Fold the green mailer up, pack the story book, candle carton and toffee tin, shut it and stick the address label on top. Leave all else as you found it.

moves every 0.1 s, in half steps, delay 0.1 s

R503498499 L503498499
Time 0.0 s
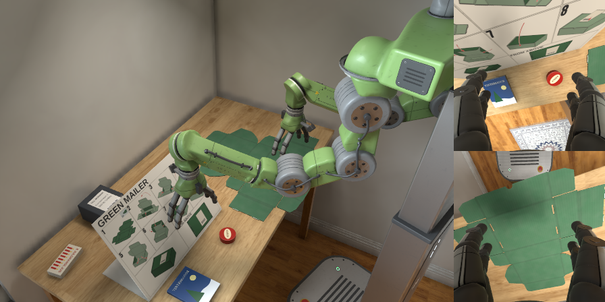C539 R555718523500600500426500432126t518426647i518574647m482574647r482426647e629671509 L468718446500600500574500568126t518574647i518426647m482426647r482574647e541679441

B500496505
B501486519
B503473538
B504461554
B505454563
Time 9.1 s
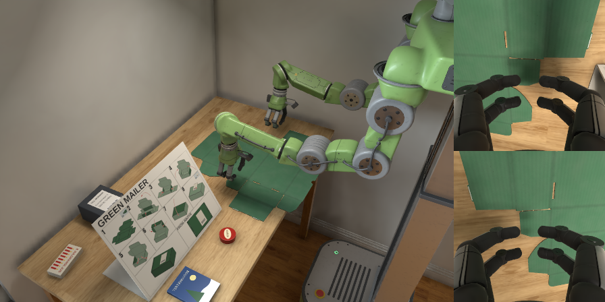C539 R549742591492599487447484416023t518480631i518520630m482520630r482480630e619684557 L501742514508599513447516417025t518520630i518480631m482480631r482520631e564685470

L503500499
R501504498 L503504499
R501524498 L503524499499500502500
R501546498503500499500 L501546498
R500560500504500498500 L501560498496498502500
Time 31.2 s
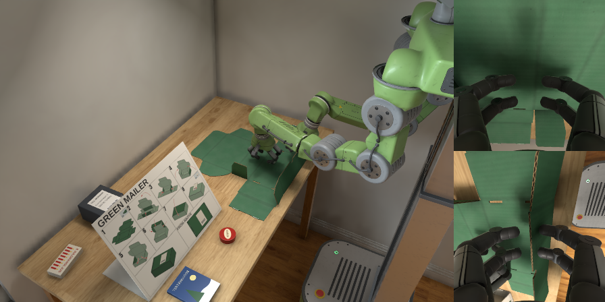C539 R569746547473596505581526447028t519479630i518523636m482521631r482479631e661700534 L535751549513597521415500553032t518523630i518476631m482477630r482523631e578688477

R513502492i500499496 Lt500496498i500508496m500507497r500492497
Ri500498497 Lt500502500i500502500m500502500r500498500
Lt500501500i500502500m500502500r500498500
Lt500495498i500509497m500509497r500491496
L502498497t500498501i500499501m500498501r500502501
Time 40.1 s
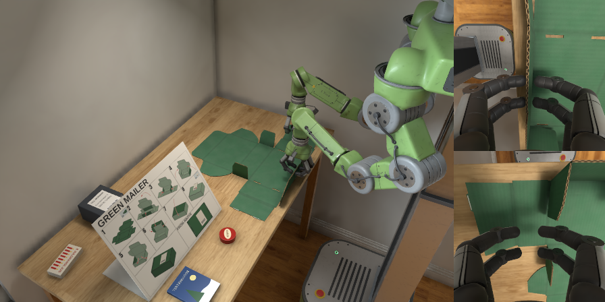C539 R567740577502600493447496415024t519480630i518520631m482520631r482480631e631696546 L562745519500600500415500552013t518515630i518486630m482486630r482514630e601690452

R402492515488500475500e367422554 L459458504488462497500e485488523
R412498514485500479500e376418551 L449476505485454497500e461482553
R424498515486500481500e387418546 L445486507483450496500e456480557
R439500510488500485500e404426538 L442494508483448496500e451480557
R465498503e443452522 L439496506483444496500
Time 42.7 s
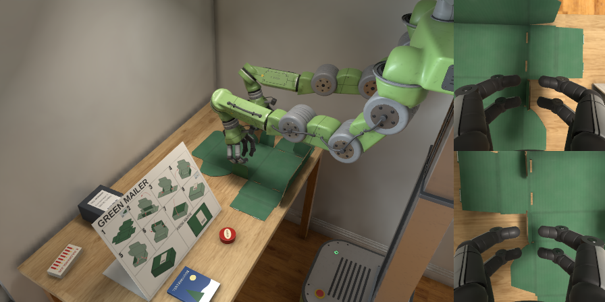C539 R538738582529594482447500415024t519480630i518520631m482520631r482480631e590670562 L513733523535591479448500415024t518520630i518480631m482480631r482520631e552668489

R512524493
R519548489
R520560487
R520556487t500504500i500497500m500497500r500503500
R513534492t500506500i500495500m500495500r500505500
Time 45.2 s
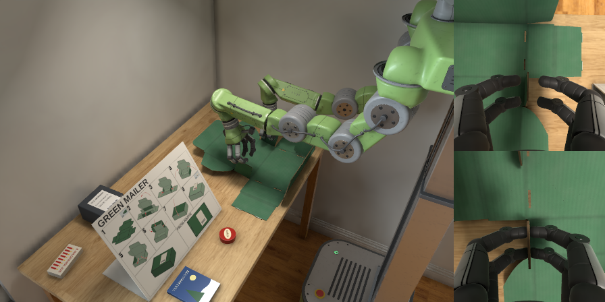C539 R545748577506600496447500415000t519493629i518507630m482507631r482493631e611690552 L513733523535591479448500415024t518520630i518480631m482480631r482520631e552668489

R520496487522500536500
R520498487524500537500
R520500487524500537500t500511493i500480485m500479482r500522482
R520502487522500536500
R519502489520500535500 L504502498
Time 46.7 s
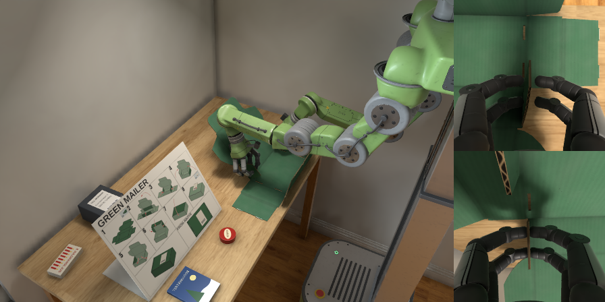C539 R551748573458587526447500415000t519492629i518507630m482506631r482492631e650707536 L518748520535591479448500415014t518514630i518485631m482485631r482515631e557680486

Lt500498500i500505500m500505500r500495500
Lt500497500i500505500m500505500r500495500
Lt500501500i500505500m500500499r500495500
Li500505500r500495500
R503498499 Lt501500500i500501500m500502499r500499500
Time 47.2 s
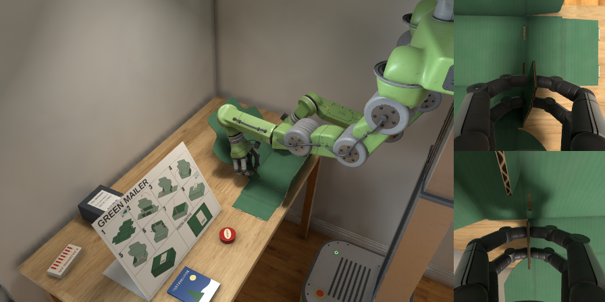C539 R551748573458587526447500415000t519492629i518507630m482507631r482493631e650707536 L518748520535591479447500415005t518513631i518492631m482488631r482508631e557680486

Rm500478481r500523480 Lt500493497i500508495m500511495r500493495
Lt500488493i500515489m500519489r500485489
Rt500507496i500485490m500483486r500518486 Lt500485490i500519484m500524483r500481484
Rt500503499i500494497m500493496r500507496 Lt500487491i500518485m500523484r500482486
Rt500499500i500500501m500500501r500499500 Li500519485
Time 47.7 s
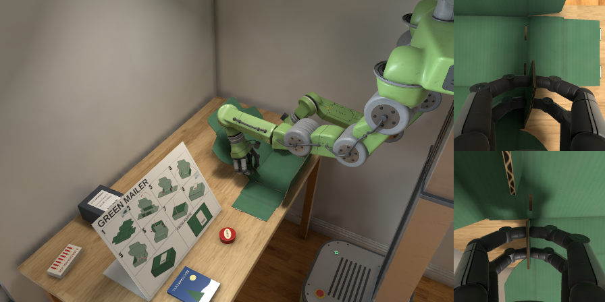C539 R551748573458587526448500415000t519492629i518506630m482507631r482493631e650707536 L519748520535591479447500415000t518510630i518495629m482490630r482505629e557680486

Rt500499500i500501500m500501500
Rt500498500i500502500m500502500r500498500 L499498497t500489492
Rt500498500i500503500m500502499r500498500 Lr500480485
R501500498t500494500i500507500m500507499r500493500
Rt500490501i500511500m500511498r500490499
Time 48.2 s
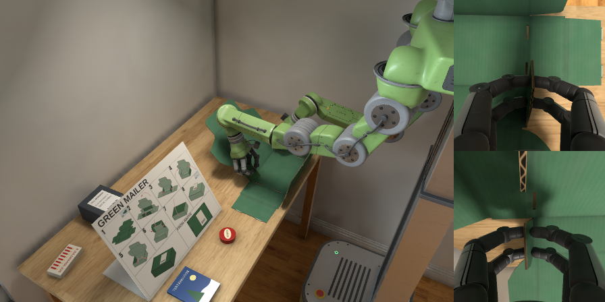C539 R551748573458587526447500415004t519489630i518509630m482510631r482490631e651707536 L518748520535591478448500415000t518509629i518494629m482492631r482507630e556679486

Rt500493500m500509499
Rt500497501m500505500
hold
hold
R504494498t500498500i500502501m500501500r500498500
R515470491t500494500i500506501m500506500r500494500
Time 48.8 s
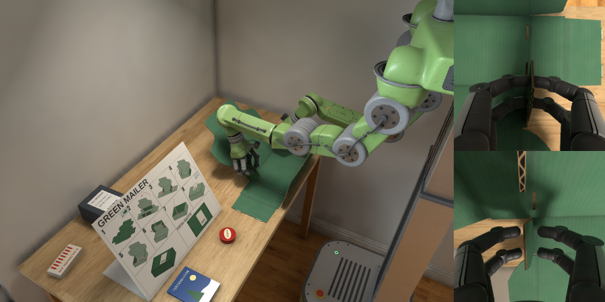C539 R551748573458587526447500415022t519481631i518519630m482519631r482481630e651707536 L518748520535591478448500415000t518509629i518494629m482492631r482507630e556679486

R533444486498500499500 L503500499502500504500
R553438499487498494500i500504500 L507500497505500508500t500490494i500519486m500520483r500479484
R569450523474496488500 L510500495509500515500
R575474549463494483500 L516502494515500524500
R579496566456492479500 L522504493520502532500
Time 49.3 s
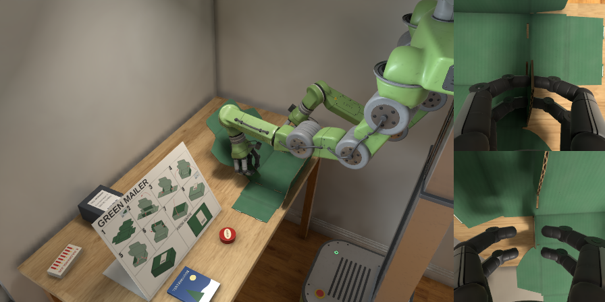C539 R561737573461590518448495415033t519475631i518525631m482525631r482475631e654704535 L519748520531593481448500415000t518509629i518494629m482492631r482507630e560682484

R578506575451492476500 L524508492520502535500
R575512575451492476500 L524510492522500536500
R565532566458494480500 L524514492522500536500
R553554551467496485500 L523516491522500536500
R531568530482498491500e487494532 L520518491520500535500
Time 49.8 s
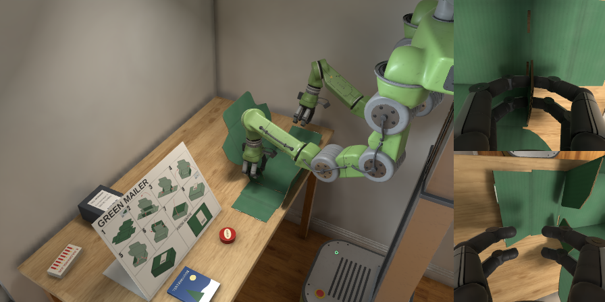C539 R580740589478595479451470418034t519475631i518525631m482525631r482475631e643698546 L523749519502600498447500415000t518509629i518494629m482493630r482507630e579696470

R512564510e496500509 L517520492520500532500
R503542499501500498500e501506498 L513518492515500524500e555522452
L510516492512500518500e541510462
L505518496508500510500
L502520497
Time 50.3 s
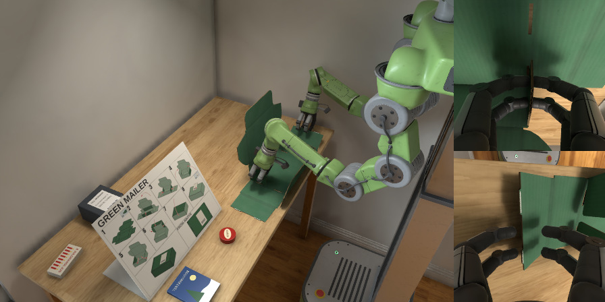C539 R584752593482594471451465420034t519475631i518525631m482525631r482475631e641698550 L526751518478597513448500415000t518509629i518494629m482493630r482508629e595704457

L501522498
L499522497
R497500501 L498522499t500489492m500518486r500479486
hold
hold
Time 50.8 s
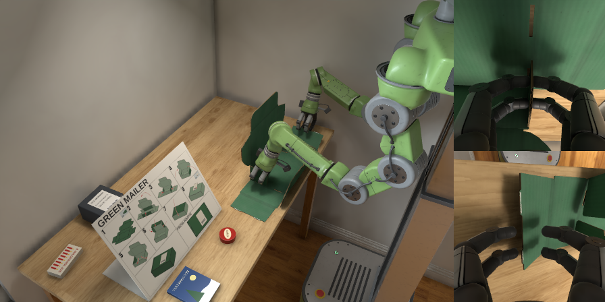C539 R584752593482594471451466420034t519475631i518525631m482525631r482475631e641698550 L526752517475596515448500415000t518509629i518494628m482493628r482508628e597705456

hold
hold
hold
R494502501
R492502502
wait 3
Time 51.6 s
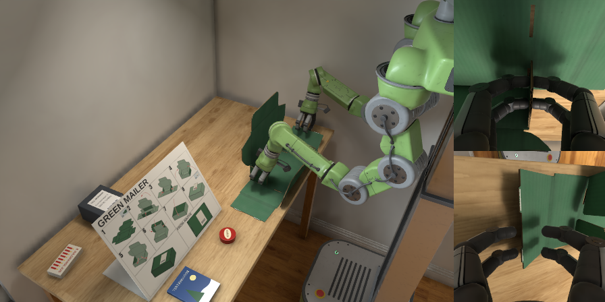C539 R583752593482594471451466420034t519475631i518525631m482525631r482475631e641698550 L526752517475596516448500415000t518509629i518494628m482493628r482509628e597705456

R512514489500502500500
R521524478500506500500t500503500i500497500m500497500r500503500
R510520470t500504499i500497499m500497499r500503499
R491504470t500506498i500494498m500494498r500506498
R484490477501500498500t500504500i500496500m500496500r500504500
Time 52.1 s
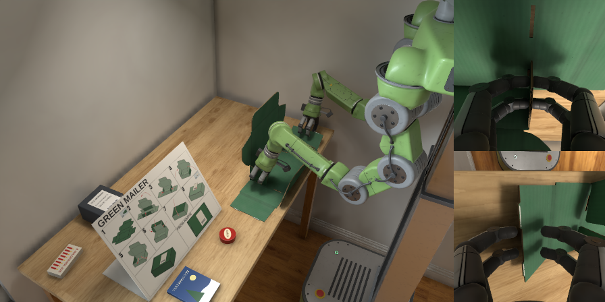C539 R586755590481594471448466422030t519477631i518523631m482523630r482477630e644700546 L526752518475596516448500415000t518509629i518494628m482493628r482509628e597705456

R488484485501500498500i500496501m500496501r500504501
R493486496501502506500i500496501m500496501r500504501
R497494498498504513500t500502500i500495500m500496500r500504500
Rt500503500i500495500m500495500r500502500
Rt500504500i500495500m500495500r500499500
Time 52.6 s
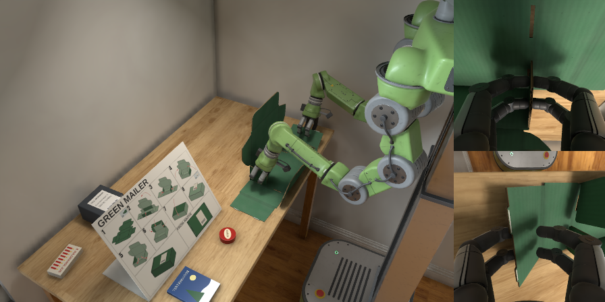C539 R584753586477593472449464422019t519482631i518517631m482517630r482482631e646700544 L526752518475596516447500415000t518509629i518494628m482493628r482509628e597705456

Rt500504500i500495500m500495500
Rt500504500i500495500m500495500
Rt500498500i500495500m500495500
Ri500495500m500495500
Ri500495500m500495500
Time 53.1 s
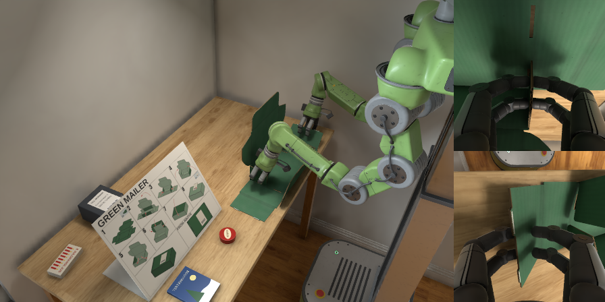C539 R584753586475593472449463422007t519486631i518509631m482510631r482481631e646701543 L526752518475596516447500415000t518509629i518494628m482493628r482509628e597705456

Rt500501500i500499500m500499500r500501500
Rt500506498i500496497m500496497r500506498
Rt500509496i500492494m500492494r500511495
Rt500510495i500489493m500489493r500513494
Rt500508496m500492495r500510495
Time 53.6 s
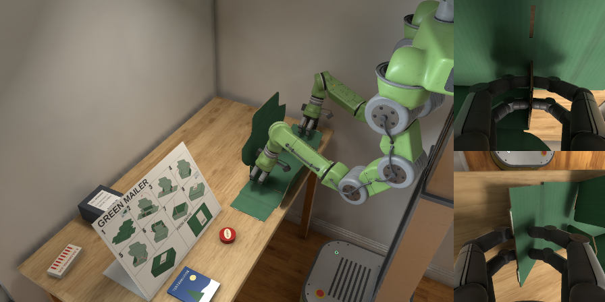C539 R584753586475593472449463423003t519486630i518506630m482504628r482485630e646701543 L526752518475596516447500415000t518509629i518494628m482493628r482509628e597705456

R495492497500500500500
R492482490i500488493m500491495
R486468484507500497500i500488492r500508496
R482456476513500492500
R477446469524498482500
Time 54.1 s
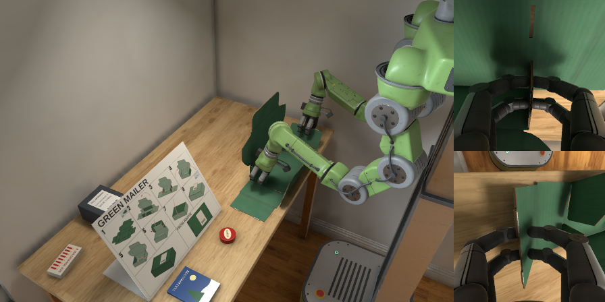C539 R582749584475593473449464422000t519488629i518505630m482504629r482488629e646700542 L526752518475596516447500415000t518509629i518494628m482493628r482509628e597705456

R475442462535498475500
R468442453542500472500t500505498m500491494r500505498 Lm500518488r500479487
R461446446543500471500
R457458441543500471500
R455468440538500475500
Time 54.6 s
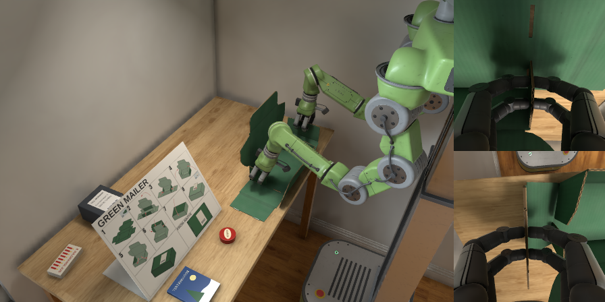C539 R576735575495600503445500416000t519489629i518503629m482503628r482488628e644694539 L526752517475596516448500415000t518509629i518494628m482493628r482509628e596705456

R460480443525500483500
R467486452513500492500
R475494465
R484500477t500503498i500493495m500493495r500504498
R492502490t500501499i500497498m500498498r500501499
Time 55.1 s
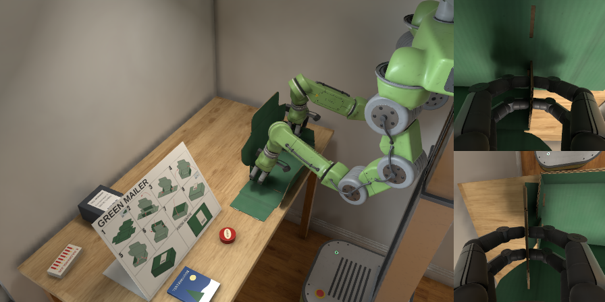C539 R568730562509597523447524419000t519489629i518503629m482503629r482488628e636689538 L526752518475596516448500415000t518509629i518494628m482493628r482509628e597705456

R498500499500500500500t500499500i500501500m500501500r500499500
R499500502t500499500r500499500
Rt500498500i500502500m500502500r500498500
Rt500498500i500502500m500502500r500498500
Rt500494501i500507500m500508500r500494500
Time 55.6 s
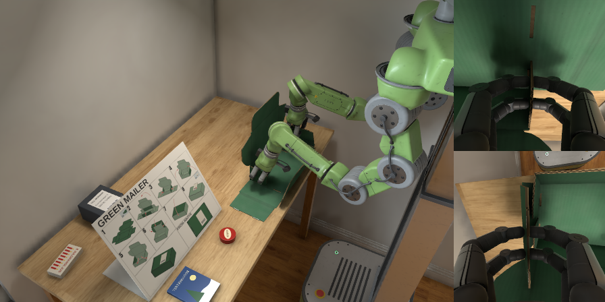C539 R567730561509597523447524419002t519487629i518505630m482505629r482486628e635689537 L526752518475596516447500415000t518509629i518494628m482493628r482509628e597705456

Rt500490501i500515500m500514501r500490501
Rt500490502i500514501m500513502r500491502
Rt500496501
Rm500504501r500497501
Rt500492500m500502500r500499500
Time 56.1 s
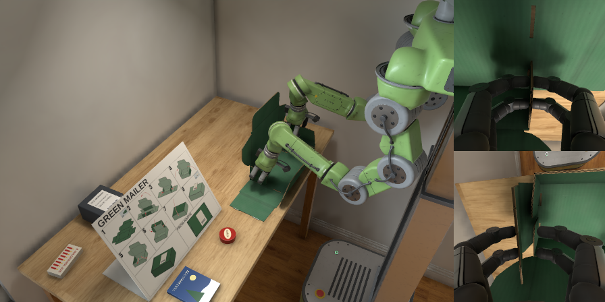C539 R567730561509597523447524419028t519475631i518519630m482519630r482476630e635689538 L526752518475596516447500415000t518509629i518494628m482493628r482509628e597705456

R496500502t500502499i500499500m500499500r500501500 B499501499
R494500506t500510498i500495498m500494498r500505498 L497518498498498496500 B498503496
R490500508500498500500t500507500i500501500m500501500r500505500 L496518499498496496500 B496507492
R486500507500496500500 L493516500498496496500 B494509489
R483500508500494500500i500503501 L492516502498496496500 B493511488
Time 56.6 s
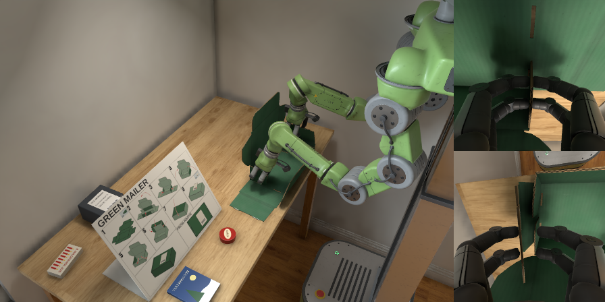C539 R568730562509597523446524419022t519480630i518518630m482517630r482478630e635689536 L526752518475596515447500415000t518509629i518494628m482493628r482509628e596705455

R485500509500494500500 L492518502498494496500 B494511488
R487500508t499500499 L494518501 B495510489
R490500508500498500500 L496518499497496498500 B496506492
B497503496
hold
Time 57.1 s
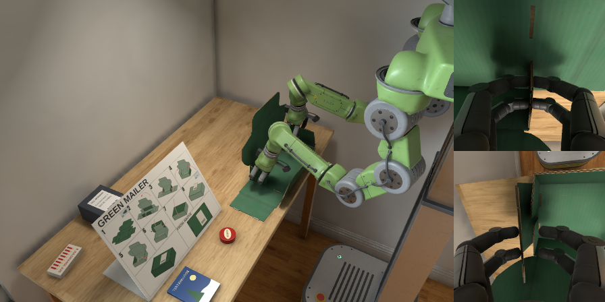C539 R567730561509597523446524419026t518479631i518521631m482521631r482479631e634689532 L526752518475596516447500415000t518509629i518494628m482493628r482509628e593704453

hold
hold
hold
L498500499500500500500
hold
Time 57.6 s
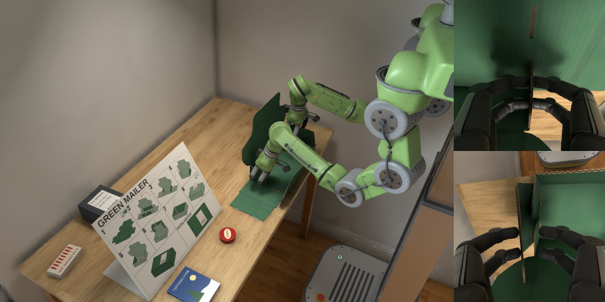C539 R568730562509597523446524419026t518479630i518521631m482521631r482479631e635689532 L526753518475596515447500415000t518509629i518494628m482493628r482509628e594705453

hold
hold
hold
R513484528490500508500t501499500i500501500m500501500r500499500
R525470557479498517500t501494500i500507500m500507500r500493500
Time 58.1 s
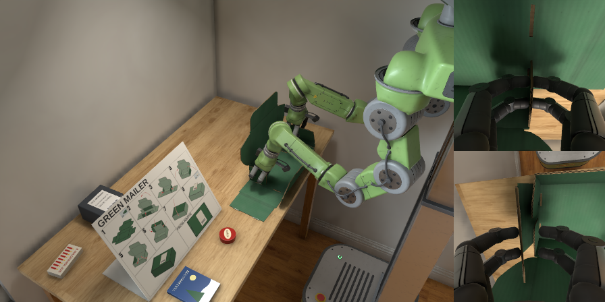C539 R567730562509597523446524419026t518479630i518521631m482521631r482479631e635689532 L526752518475595516447500415000t518509629i518494629m482494629r482508629e594704452

R541472579471500526500t500490501i500510500m500510500r500490500
R553486587467500529500t500492500
R560502591468500527500
R560514591472500525500t500499500
R559528586478502524500
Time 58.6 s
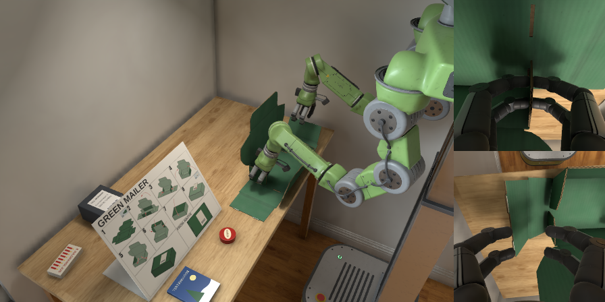C539 R577726580488599498445492417045t519469631i518530631m482530631r482470631e642691537 L526752518475595516447500415000t518509629i518494629m482494629r482508629e594704452

R552544574483502522500
R533570548491502518500
R514590519497502512500
R493588486498502506500
R479568463499502504500
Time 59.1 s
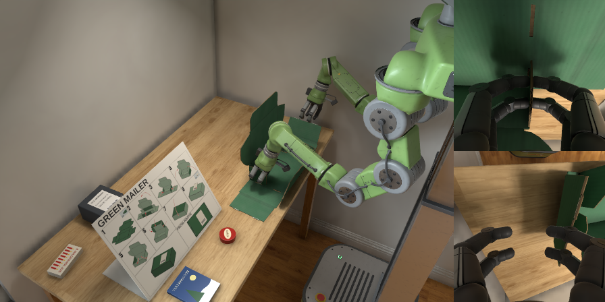C539 R587740595471594484448470420046t518469631i518531631m482531631r482469631e646698542 L526752518475595515447500415000t518509629i518494629m482494629r482509629e594704452

R473530449501502506500 Lt500489493i500519487m500518486r500478485
R475494443504502505500
R470472440504502505500e517498466
R465466439506504509500e519498467
R464466441515510514500e537502455
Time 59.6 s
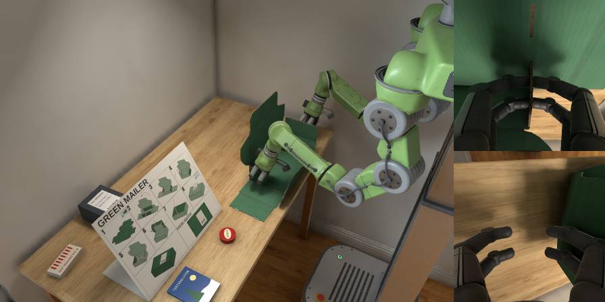C539 R580746584467593486448469420046t518469631i518531631m482531631r482469631e649702534 L526752518475596515447500415000t518509629i518494629m482494629r482508629e594704452

R466470442525518521500
R468474443537524527500
R473480447549526532500
R476484453555526536500
R477490459555522540500i500502501
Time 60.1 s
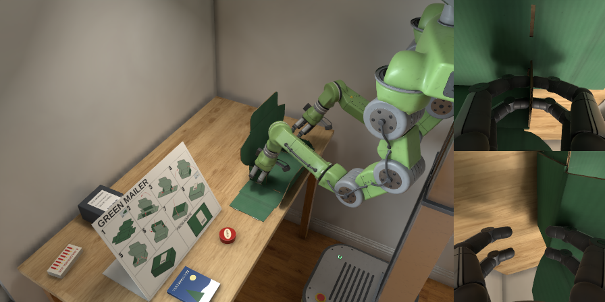C539 R571739571450585516440480423044t518469631i518529630m482531631r482469631e666703521 L526752518475595515447500415000t518509629i518494629m482494629r482508629e594704453

R476500468551516543500i500504502
R473512475545508541500i500507503
R466516490531498532500i500508504
R463520505517494518500i500509504
R470518514506492509500i500508503
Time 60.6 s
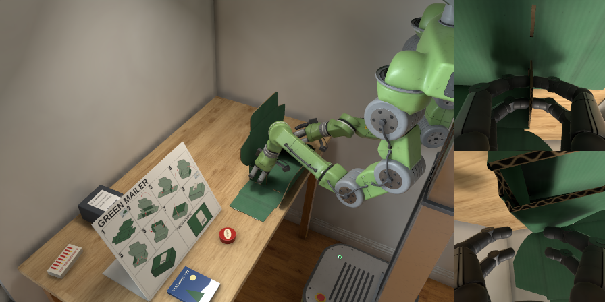C539 R564736564430551550437489424043t518469631i518528629m482531631r482469631e684705524 L526752518475595515447500415000t518508629i518494629m482494629r482509629e594704453

R479520510501492503500t500501500i500504502m500499500r500501500 Lt501490494m500519485
R489524502497490498500
R492530497491490492500t500503500i500497500m500497500r500503500
R494534498489490488500t500502499i500496499m500498499r500502499
R496532499489492483500t500504498i500491498m500495498r500506498
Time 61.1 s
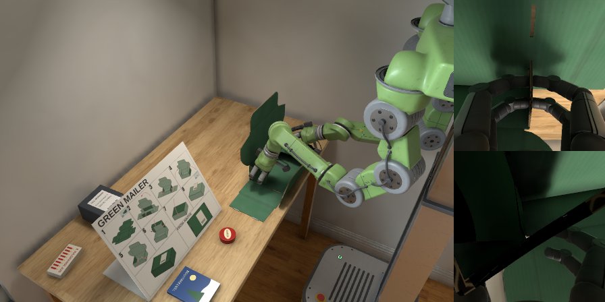C539 R558741565425550544443486419049t518470631i518535632m482530631r482470631e681706522 L526752518475595515447500415000t519509629i518494629m482494629r482509629e594704453

R500530500493494481500t500506498i500488497m500491497r500509497
R504526501497496479500
R512524500498498477500t500505499i500490497m500493498r500507498
R516520501501498477500i500492497m500495498r500505498
R519520500504498476500t500506499i500489496m500493498r500508498
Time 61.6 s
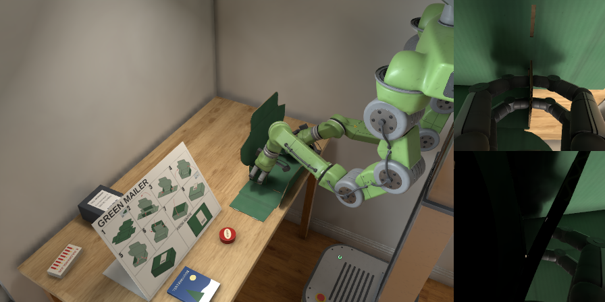C539 R559748564432564537445490417032t518478629i518525630m482520628r482480628e676707522 L526752518475596515447500415000t519509629i518494629m482494629r482509629e594704453

R522518500505500477500i500491497m500496500r500504500
R523516501505500482500t500504499i500490496m500496500r500504500
R519514503504500486500t500503499i500489496m500497500r500503499
R516516505r500503499 Lt499490493i500518488m500519484
R509518504t500499501i500492497m500499500r500499500
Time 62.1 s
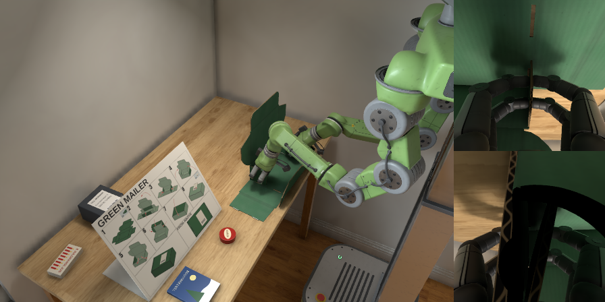C539 R563752564443572539445501417024t518484627i518524629m482516627r482486627e674706523 L526752518475596516447500415000t519509629i518494629m482493629r482508629e594704453

Rt500499501i500492497m500497499r500501500
R508514503t500500501i500491497
Rt500501499i500491496m500496498r500502499
hold
hold
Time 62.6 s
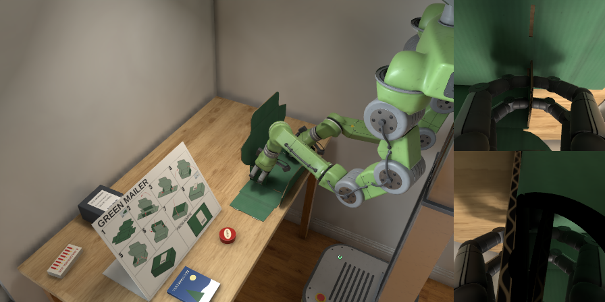C539 R563753564444574539445502417021t518485628i518522629m482516627r482486626e673706523 L526752518475596516447500416000t518509629i518494629m482493629r482508629e594704453

hold
hold
hold
hold
hold
hold
hold
hold
Lt500490494m500520483r500479484
hold
hold
hold
hold
hold
hold
hold
hold
hold
hold
hold
hold
hold
hold
hold
hold
hold
hold
Lt500491495i500518489m500521482r500478483
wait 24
Li500517490m500521481
hold
hold
R508514503499500502500
R508518503497500505500
R509524504i500492497
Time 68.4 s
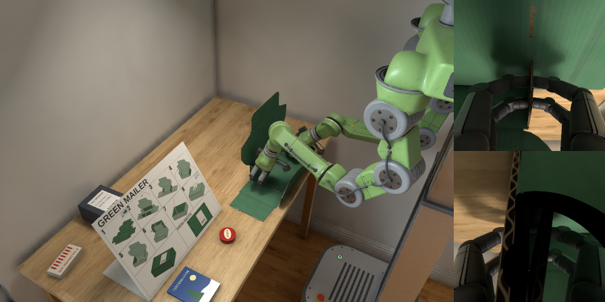C539 R563753564444574538445501417020t518485627i518521629m482515627r482487626e673706523 L526752518475596516447500416000t518509629i518494629m482493629r482508629e594704453

R509530504
R509532504m500497499r500501500
hold
Rt500505500i500489497m500492499r500507499
hold
